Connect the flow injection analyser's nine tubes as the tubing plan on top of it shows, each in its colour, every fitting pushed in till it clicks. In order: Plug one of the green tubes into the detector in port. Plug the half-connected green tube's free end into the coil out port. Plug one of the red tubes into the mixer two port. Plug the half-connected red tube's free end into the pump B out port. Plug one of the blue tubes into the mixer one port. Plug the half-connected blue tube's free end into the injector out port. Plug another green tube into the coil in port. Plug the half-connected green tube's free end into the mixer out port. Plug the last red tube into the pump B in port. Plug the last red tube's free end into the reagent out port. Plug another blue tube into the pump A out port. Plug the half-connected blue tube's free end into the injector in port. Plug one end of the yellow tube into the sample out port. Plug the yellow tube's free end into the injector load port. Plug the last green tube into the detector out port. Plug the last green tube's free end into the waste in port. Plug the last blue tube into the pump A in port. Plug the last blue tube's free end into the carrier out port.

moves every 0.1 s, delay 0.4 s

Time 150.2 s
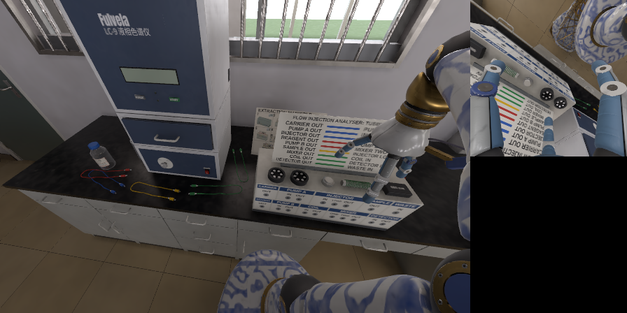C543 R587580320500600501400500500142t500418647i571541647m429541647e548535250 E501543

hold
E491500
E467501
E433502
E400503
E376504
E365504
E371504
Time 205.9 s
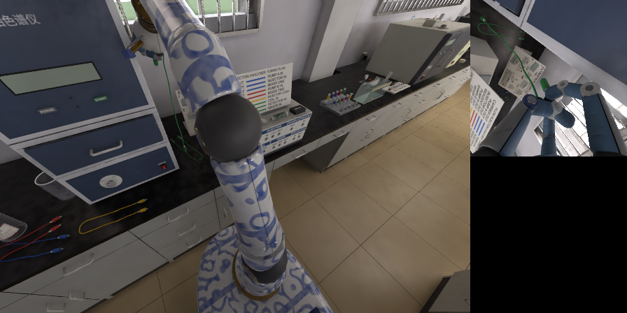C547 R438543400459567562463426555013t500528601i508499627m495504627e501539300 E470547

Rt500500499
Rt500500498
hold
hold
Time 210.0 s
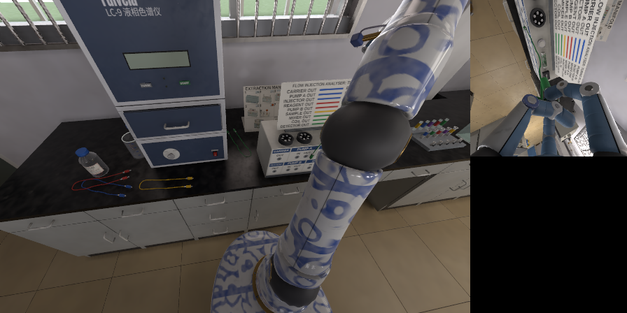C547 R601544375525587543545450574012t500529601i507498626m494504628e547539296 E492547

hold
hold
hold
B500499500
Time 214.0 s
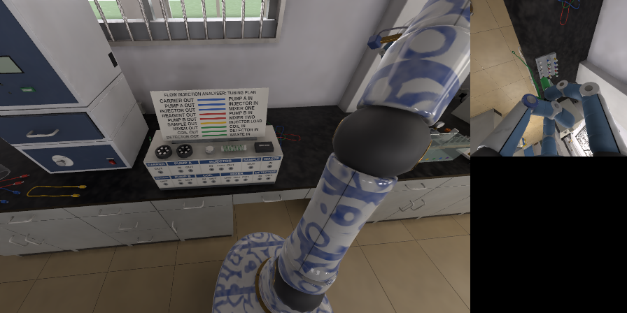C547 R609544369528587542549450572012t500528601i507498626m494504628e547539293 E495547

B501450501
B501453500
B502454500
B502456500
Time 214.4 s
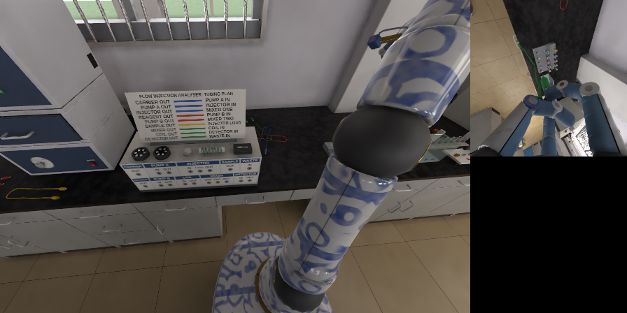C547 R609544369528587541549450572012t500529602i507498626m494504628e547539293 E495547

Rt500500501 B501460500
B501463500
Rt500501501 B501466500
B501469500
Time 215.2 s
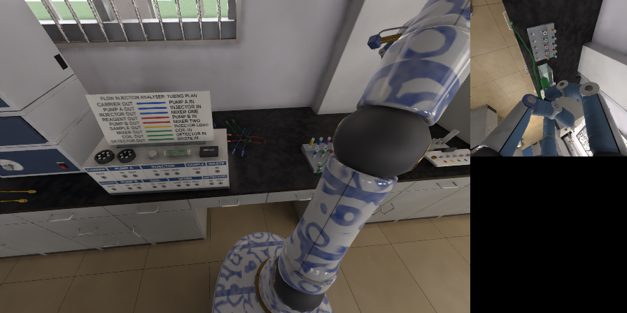C547 R609544369528587541549450572012t500528602i507498626m494504628e550539293 E495547

B500486500
B501489500
Rt500500501 B501493500
B500497500
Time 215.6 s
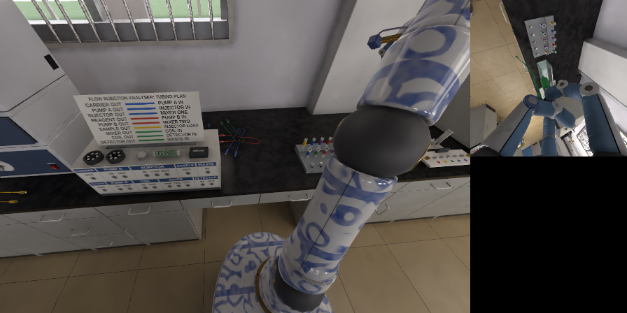C547 R609544369528587541549450572012t500529601i507498626m494504628e549539293 E495547

Rt500500501
hold
hold
Rt500500499
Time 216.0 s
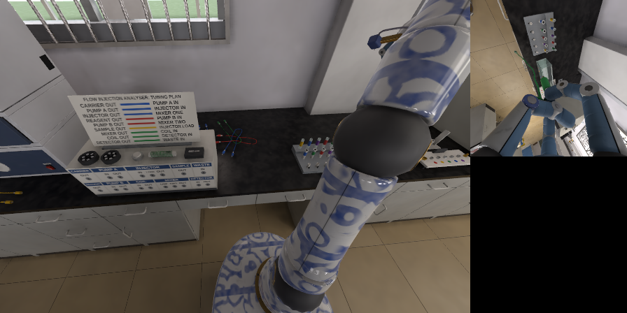C547 R609544369528587541549450572013t500529601i507498626m494504628e550539293 E495547

hold
hold
hold
hold
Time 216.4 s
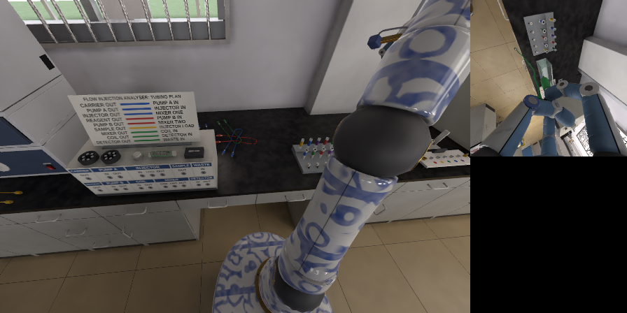C547 R609544369528587541549450572012t500529602i507498626m494504628e550539293 E495547

Rt500500501
hold
hold
hold
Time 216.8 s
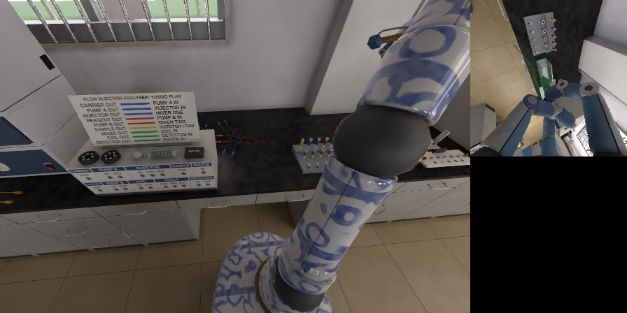C547 R609544369528587541549450572013t500529601i507498626m494504628e550539293 E495547

hold
Rt500499499
hold
hold
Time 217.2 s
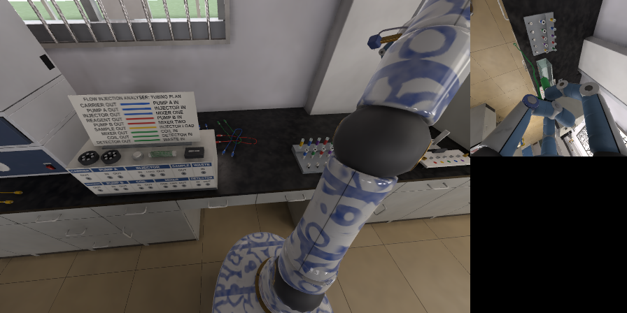C547 R609544369528587541549450572013t500529602i507498626m494504628e550539293 E495547

hold
hold
hold
Rt500501501
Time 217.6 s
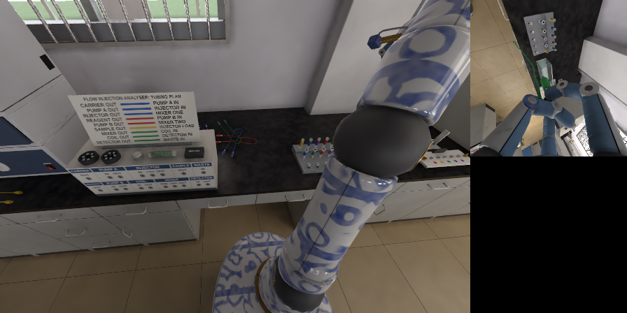C547 R609544369528587541549450572012t500528601i507498626m494504628e550539293 E495547

hold
hold
hold
Rt500499499
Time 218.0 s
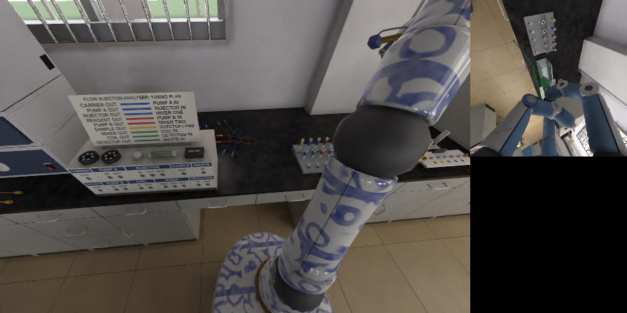C547 R609544369528587541549450572012t500528601i507498626m494504628e550539293 E495547

hold
hold
hold
hold
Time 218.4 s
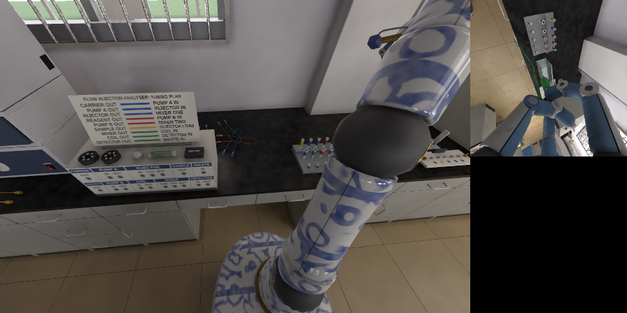C547 R609544369528587541549450572013t500529602i507498626m494504628e550539293 E495547

hold
Rt500501501
hold
hold
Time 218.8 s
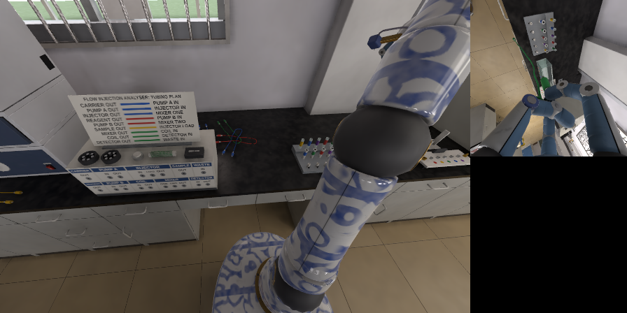C547 R609544369528587541549450572012t500528601i507498626m494504628e550539293 E495547

Rt500500501
Rt500499499
hold
hold
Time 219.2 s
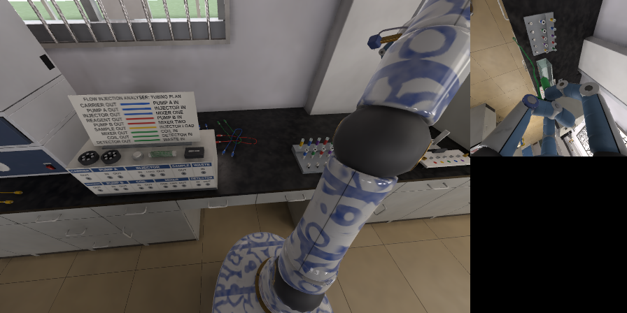C547 R609544369528587541549450572012t500528602i507498626m494504628e550539293 E495547

hold
hold
Rt500501501
hold
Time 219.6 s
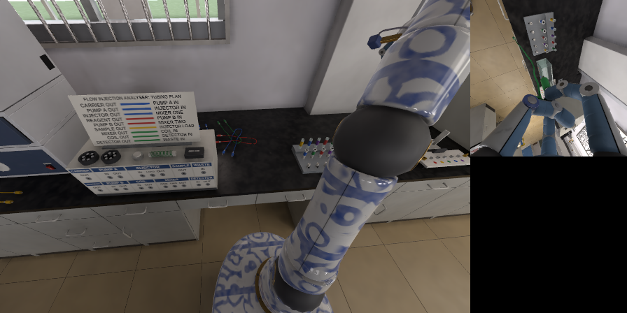C547 R609544369528587541549450572012t500528601i507498626m494504628e550539293 E495547

Rt500500501
Rt500500501
hold
Rt500500499
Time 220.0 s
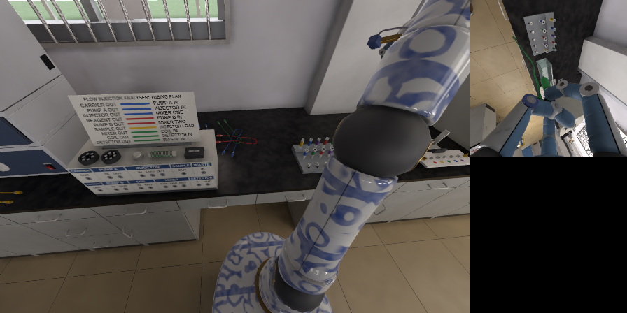C547 R609544369528587541549450572012t500528601i507498626m494504628e550539293 E495547

R499500500t500500498
R492500507501498500500
R481501515502496499500
R469502524502493498500t500500501
R461502531503491498500
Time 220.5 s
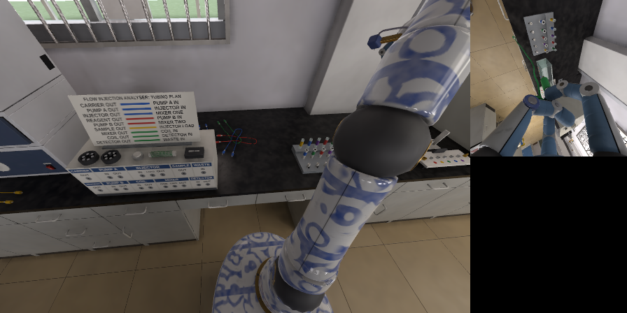C547 R609544369528587541549450572012t500528602i507498626m494504628e550539293 E495547

R456503536504489498500t500500502
R453504539505488498500
R453506541506488498500
R457508544507489498500
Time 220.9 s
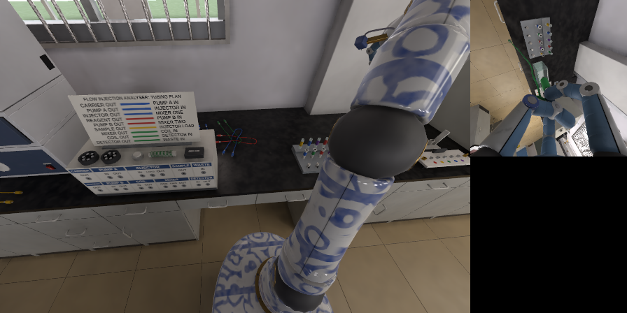C547 R601545375527585545544448573012t500528601i507498626m494504628e547538292 E495547

R462511548509489498500t500500498
R465514551511488498500
R468515551513488498500
R468516551513489497500
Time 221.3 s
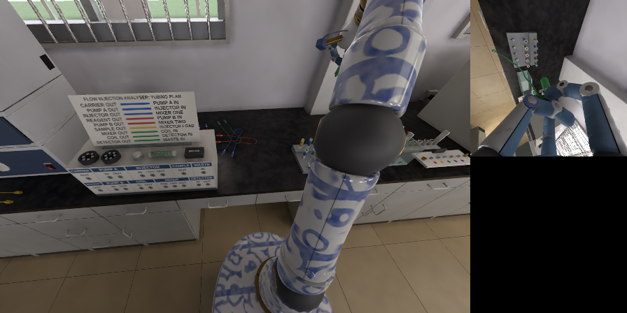C547 R582546391521581554530442576012t500528603i507498626m494504627e542538294 E495547

R472518546510490498500t500500501
R477520539507491499500
R485524528503492499500t500500502
R491528517500493500500
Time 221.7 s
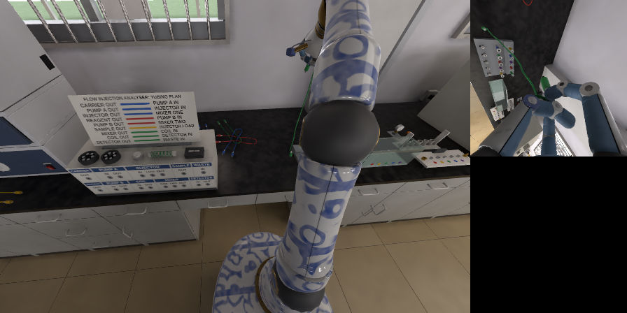C547 R566552413514572568516431571012t500529601i507498626m494504627e539540299 E495547

R494530507496493500500
R493531500494493500500
R489527493493491500500t500500499
R485522486492490499500t500499498
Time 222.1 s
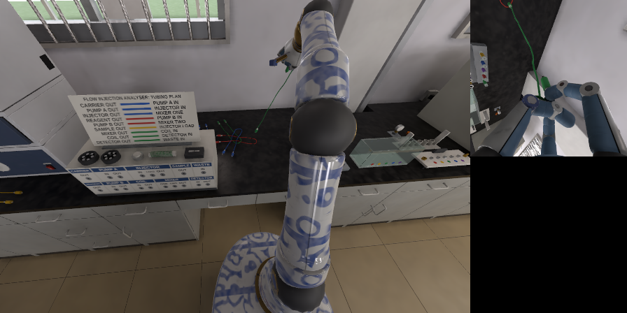C547 R556559428507565575506424565012t500529601i507498626m494504627e538544306 E495547

R481517480492488499500
R477514476491487499500
R477512475491487499500
R477513475491486498500t500501501
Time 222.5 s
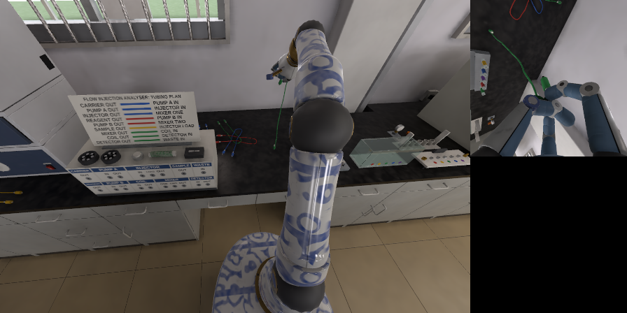C547 R552572431499570571499429570012t500529603i507498626m494504627e539545308 E495547

R476513474492486498500t500501502
R476514474492487499500
R477515475493487499500
R478517477495487499500
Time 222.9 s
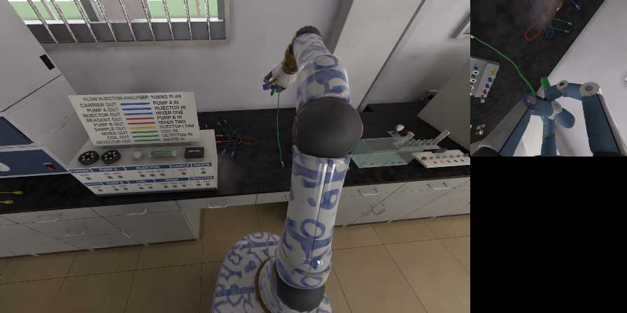C547 R542580421488579560482439577012t500528601i507498626m494504627e539542303 E495547

R479520478497487500500t500500499
R479522478498487500500t500499498
R480523479498488500500
R479523480499488500500
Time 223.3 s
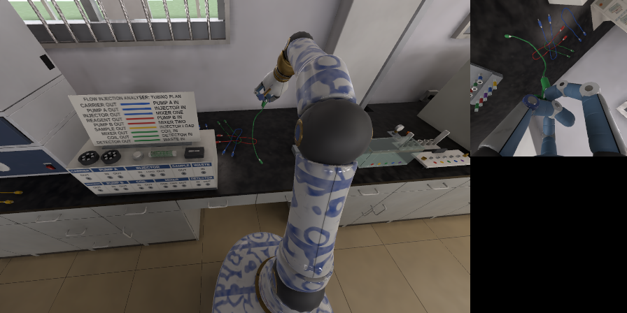C547 R533586411480584550467446578012t500529603i507498626m494504627e538540298 E495547

R479524480499488500500
R479524479500487500500t500500501
R480524479500488501500t500501502
R480524480499488500500
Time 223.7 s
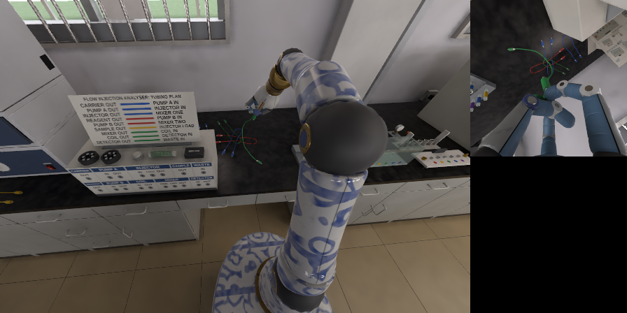C547 R523596400472586542451450571012t500528601i507498627m494504627e538538293 E495547

R480524481499487500500
R481526482500487501500
R483528483500487501500t500500499
R485530485500488501500t500499498
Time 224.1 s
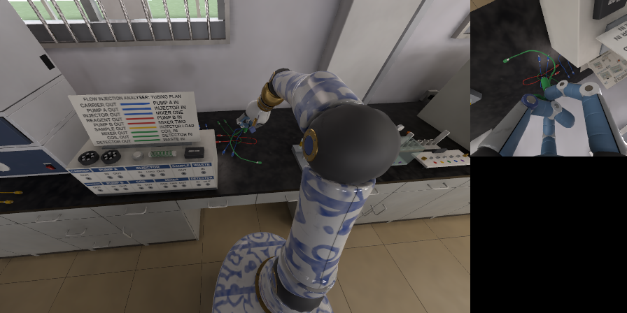C547 R513606391465586536439449561012t500528602i507498627m494504627e538537289 E495547

R487532487500487502500
R489533489501487503500
R490534490501487503500
R489535491501487502500t500501501
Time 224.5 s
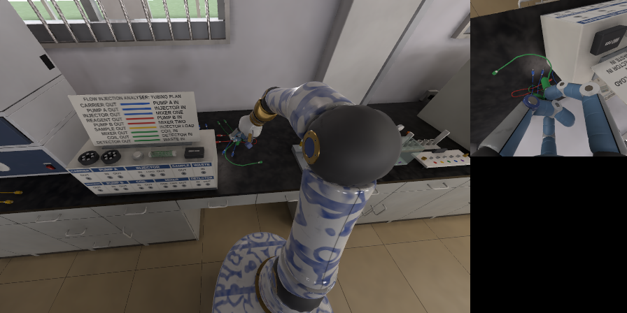C547 R505618383458586529429449548012t500529602i507498627m494504627e537537289 E495547

R490532491501488502500t500501502e498508520
R492527492501490502500
R495517495501494501500
R498507498
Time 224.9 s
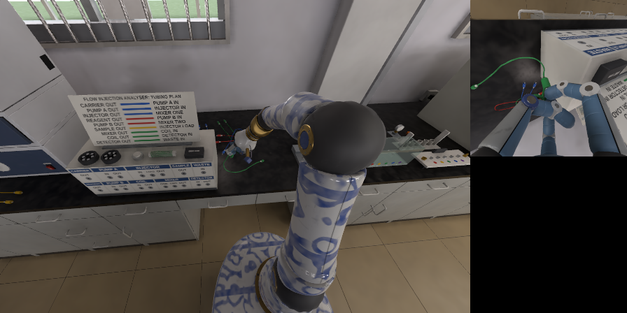C547 R500632378451584521423446534012t500528601i507498627m494504627e538539295 E495547

Rt500499498
hold
hold
hold
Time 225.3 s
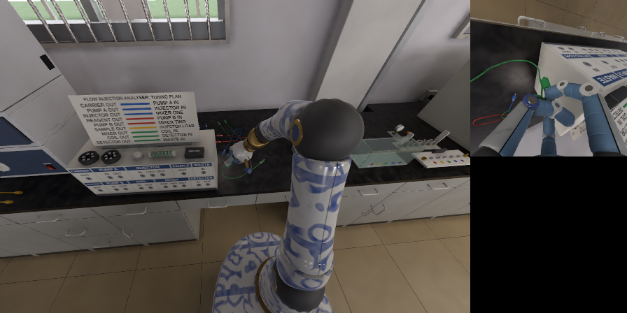C547 R496643375446583515420444522012t500529603i507498627m494504627e538542302 E495547

R503504505500494499500
R506509511500488497500t500501501
R508513516500485495500t500501502
R508513517500483494500
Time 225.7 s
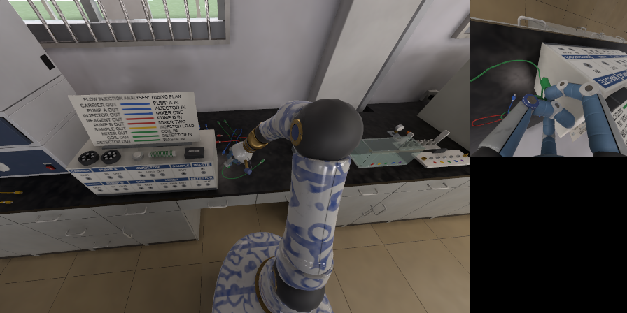C547 R496644375446583515420444521012t500528601i507498627m494504627e538542302 E495547

R508514518501482493500
R509515519501482493500
R509514518501481494500t500499498
R508514517501482494500
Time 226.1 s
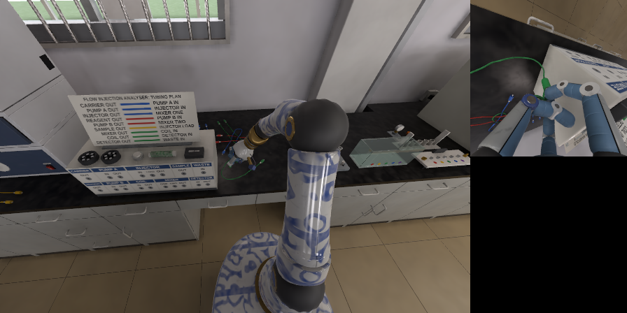C547 R498648379449586506415449507012t500528602i507498627m494504627e538546309 E495547

R508514517501482494500
R508514518501482494500
R508515516502484494500t500500501
R507515514502485495500
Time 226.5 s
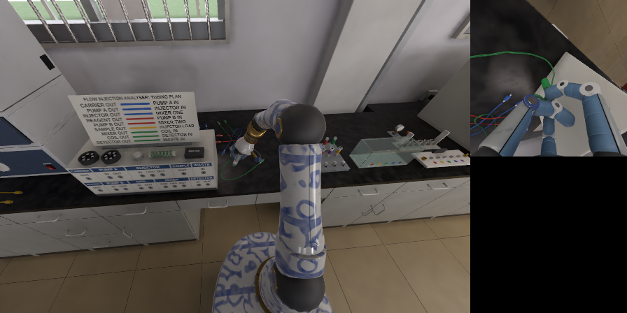C547 R502653386456590495412456485012t500528602i507498627m494504627e537554321 E495547

R505515512502486496500t500501501
R505516511503488496500t500501501
R505517510503489496500
R505517510503489497500
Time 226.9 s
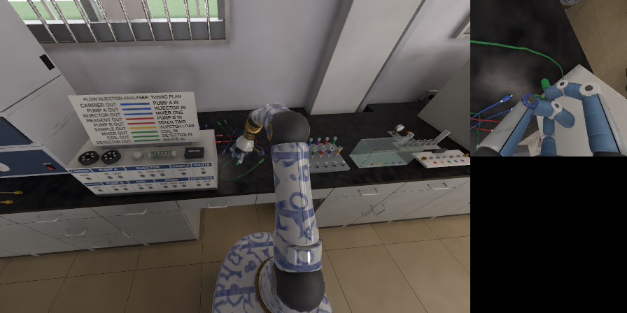C547 R506661394468594485416465459012t500528601i508499627m494504627e535564330 E495547

R505518510503488497500t500499499
R506517510503488497500t500499498
R505517509503489497500
R504517508503490497500
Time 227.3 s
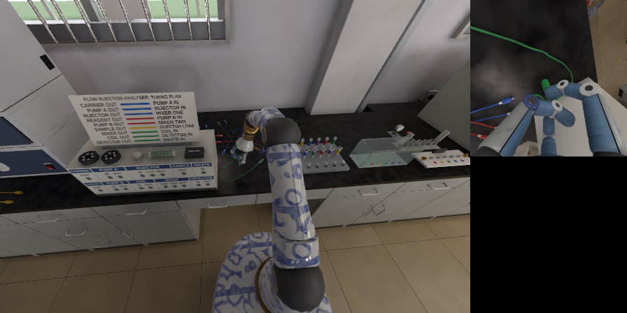C547 R508667398476595483422470445013t500529602i508499627m494504627e533572336 E495547

R501513504502492497500t500500501
R498509499502495498500
R495507494t500501502
R494506492
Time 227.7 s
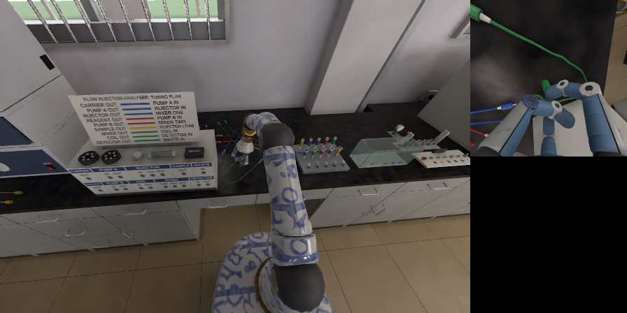C547 R511675403483597483433476430012t500528600i508499627m494504627e532579340 E495547

R493508491
R493511491i484500488
R493513492t500499499
R494514494t500499498
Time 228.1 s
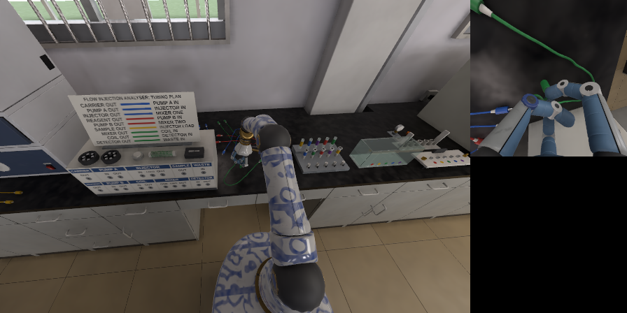C547 R510679402487598484437479425012t500528602i508499627m494503626e531581341 E495547

R495515494t500499499i484500488m515497489
R496512495m515497488e494503501
R497507496t500500501
Rt500500502m514497487
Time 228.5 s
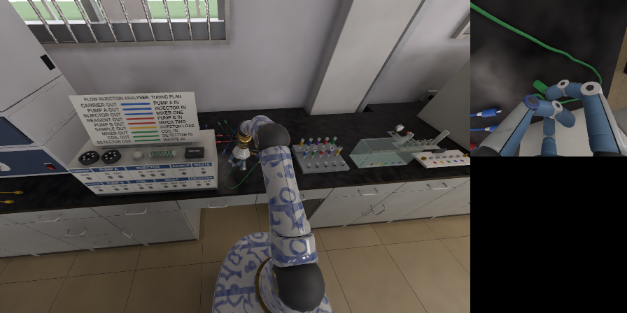C547 R507681399487598485437480425013t500529602i508499626m494504625e529579340 E495547

Ri486501489
hold
R500499500
R500496500
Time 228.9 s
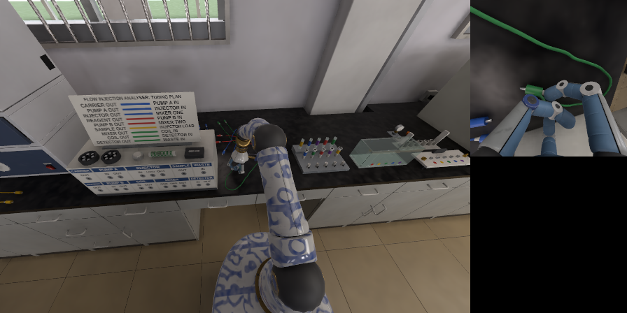C547 R506686397487598484437480425012t500528600i507498624m495504626e527580340 E495547

R500494500
R500495500
Rt500499499
Ri486501489
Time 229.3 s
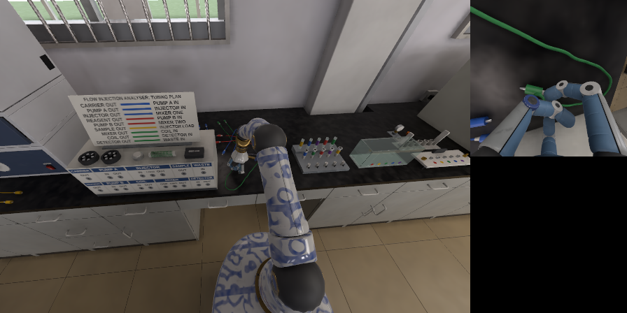C547 R506686397487598485437480425012t500528601i507498623m495504625e527580340 E495547

Rt500500501i486500488m514498487
Ri505502508m495503508
Ri512506507m489507505
Rt500500501m489506505
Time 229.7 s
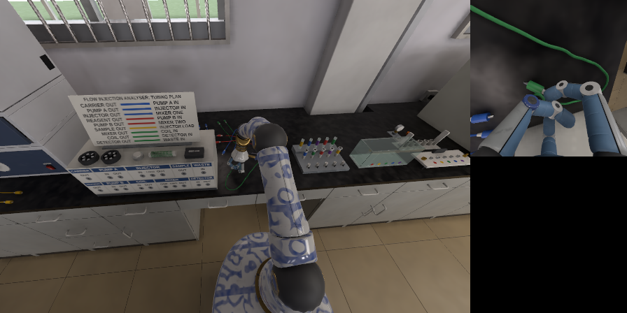C547 R506684397487598484437479425012t500528600i507498623m495504625e527579339 E495547

Ri515510510m484509509
Ri514512508m483509507
Rt500500499i514514507m483509506
Rt500500498i516514505m482509504
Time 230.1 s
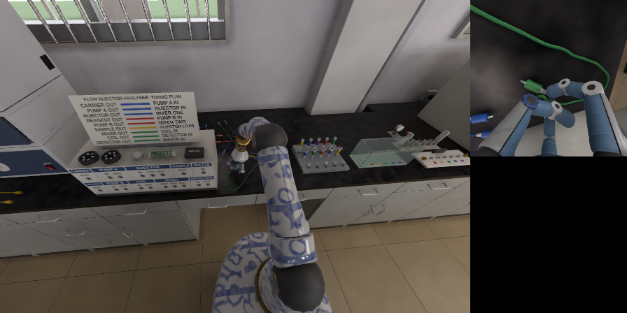C547 R506685397487598484437479425021t500528602i513501629m489508630e527579339 E495547

Ri514511504m487507504
Rt500499500i510507504m491505504
Rt500500501i507505503m494503503
Ri506504503m495503503
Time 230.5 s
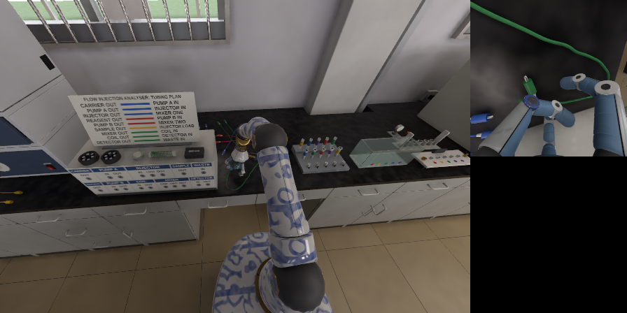C547 R506685397487598484437479425045t500528602i528513637m472517638e527580340 E495547

Rt500500502i506504503m495503503
Rt500500501i506504502m494503502
R500498499t500490512i488493497m512493497
R500491500t500463528i488493499m512493499
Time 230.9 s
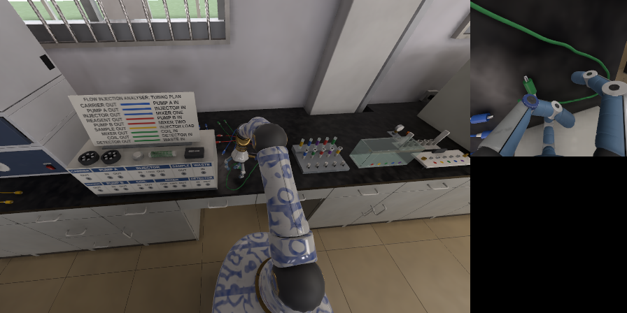C547 R506685397487598484437479425069t500528601i543525643m457525643e527580340 E495547

R501483500500501500500t500456527i489494496m511493496
R503480500499504501500i491495491m509495491
R506481501499508502500i489493489m511494489
R511484502498514502500i490494492m510494492
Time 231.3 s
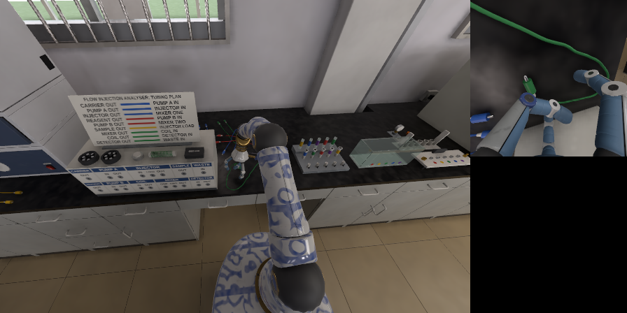C547 R506684396487598484437479425062t500522610i541524644m459524644e527579339 E495547

R515487501498520503500i490494497m510494497
R517489501498523504500i491495499m509495499
R518488502497523504500t500500499i498499498m502499498
R517488502497523504500t500508496i491495494m509495494
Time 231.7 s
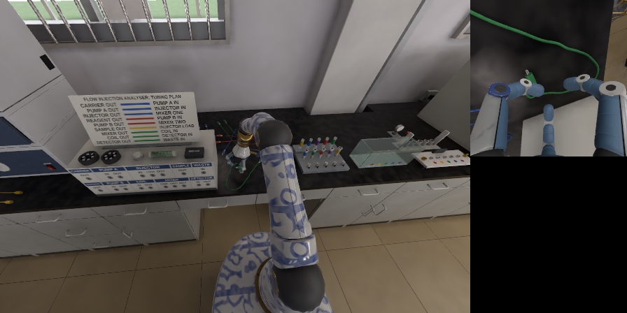C547 R507676397483597485431478431038t500483632i528516634m472516634e529575337 E495547

R516489502498522504500t500500501i496498500m504498500
R515490501498520504500t500498502i498499502m502499502
R512492501498516503500t500499501i500500501m500500501
R507495500499509502500t500508495i490494493m510494493
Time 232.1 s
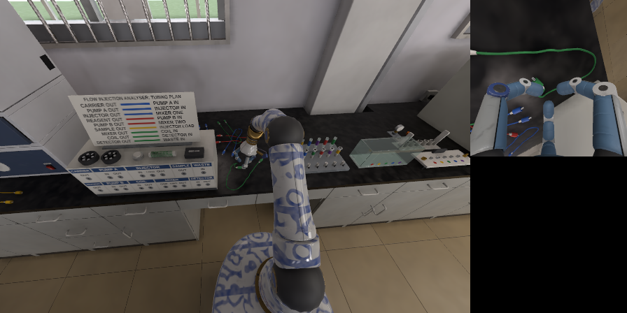C547 R514671398474596488414471458026t500482632i520511631m481511631e535571335 E495547

R502498500t500499500i499500501m500500501
Ri502501503
hold
R500499500500501500500
